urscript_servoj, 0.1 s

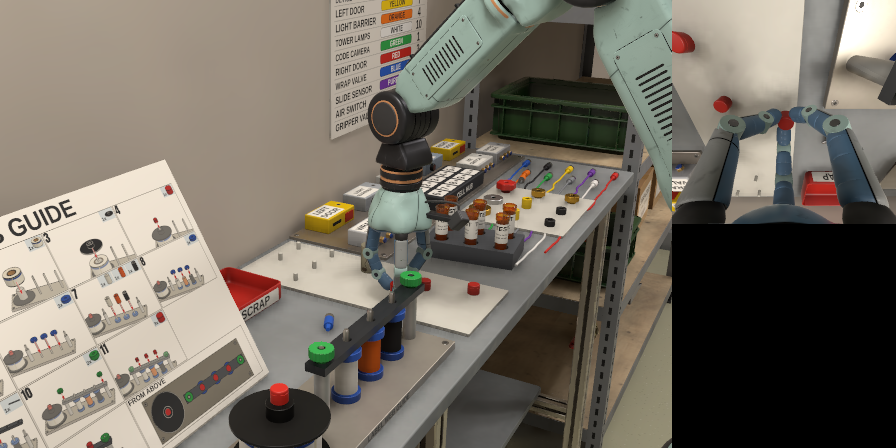R joints 13 17 108 4 46 -76, 427 -100 48, 0 0 -100, 48 88 1, 12, tips 0 -12 146, 13 8 147, -13 7 146. Torso joints 212. Base. Camera -57 858 543, 49 -80 -35, -85 -52 0
servoj([0.2273, 0.2886, 1.8843, 0.0627, 0.7950, -1.3340])
rq_move(234)
set_thumb([0.000, -0.012, 0.146])
set_index([0.013, 0.008, 0.147])
set_middle([-0.013, 0.007, 0.146])
set_torso([0.212])
set_base([0.000, 0.000, 0.0000])

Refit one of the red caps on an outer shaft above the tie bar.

servoj([0.2257, 0.2649, 1.8785, 0.0606, 0.8238, -1.3297])
rq_move(255)
set_thumb([0.000, 0.003, 0.137])
set_index([-0.008, -0.004, 0.132])
set_middle([0.008, -0.004, 0.134])
set_base([0.000, 0.000, -0.0001])
